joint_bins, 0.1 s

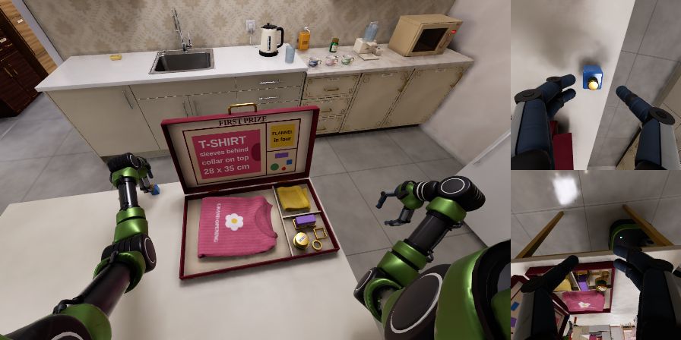R joints 53 18 106 42 -105 147, 428 -522 157, -2 26 -97, -100 -7 0, 50, tips 0 -34 146, 12 33 147, -12 34 147. L joints 19 35 65 9 -56 168, 727 424 75, 8 1 -100, 98 15 8, 59, tips 0 39 145, 12 -37 147, -12 -37 147. Torso joints 616. Base. Head -6 49. Camera 112 -8 819, 65 -6 -75, -10 -100 0

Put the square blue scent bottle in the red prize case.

128 128 128 128 128 128 101 128 128 128 128 128 128 128 128 128 128 128 126 128 130 128 119 128 128 128 128 128 128 128 128 128 128 128 128 128 128 128
